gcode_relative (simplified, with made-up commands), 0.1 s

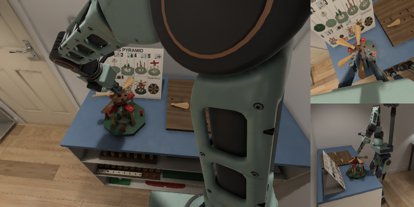R 437 344 262, 49 -9 -86, -20 -98 -1, 17. Base. Head 5 48. Camera -2 142 680, 67 6 -74, 9 -100 0

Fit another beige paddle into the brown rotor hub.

G91 G1 X1.9 Y-11.9 Z-3.2 A0.0 B0.4 C3.5 S26.2
